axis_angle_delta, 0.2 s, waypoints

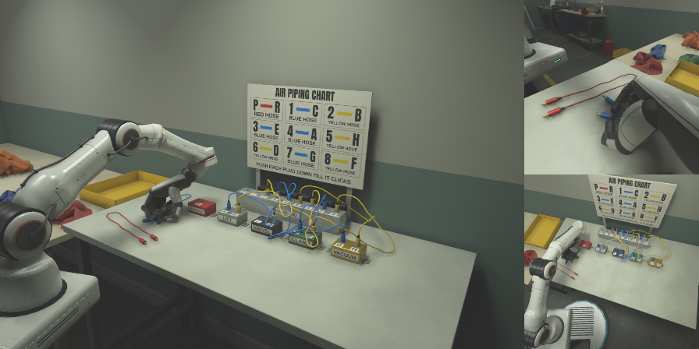R 574 -83 -2, -49 -5 -87, -11 99 0, 8, tips 25 45 154, 25 88 156, 9 61 105, -14 57 94, -30 55 85. Base. Camera -599 -744 596, 93 22 -30, 24 -97 1

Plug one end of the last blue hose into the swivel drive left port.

position: -0.3 0.0 0.3; rotation: -0.86 0.36 0.37 0.5; gripper: 1.0; thumb: 0.0 0.0 0.0; index: -0.1 0.2 0.2; middle: 0.0 0.0 0.0; ring: 0.0 0.1 -0.1; little: 0.0 0.0 0.0
base: 0.0 0.0 0.0
